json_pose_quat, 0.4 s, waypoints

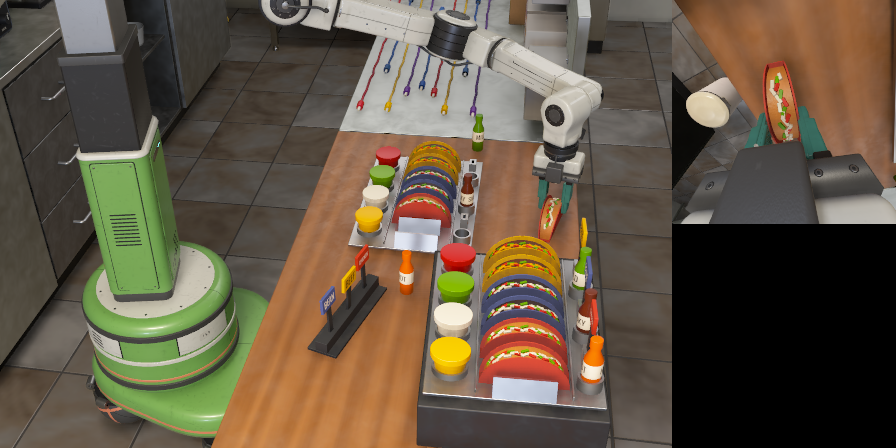R 883 -281 878, 0 0 -100, -90 44 0, 37. Base. Camera 440 -1820 1917, -1 82 -57, 100 -2 -4
{"arm": {"position": [0.883, -0.281, 0.878], "rotation": [0.001, -0.528, 0.849, 0.001], "gripper": 0.037}, "base": [0.000, 0.000, 0.000]}

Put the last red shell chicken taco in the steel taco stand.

{"arm": {"position": [0.875, -0.286, 0.898], "rotation": [0.001, -0.546, 0.837, 0.002]}}
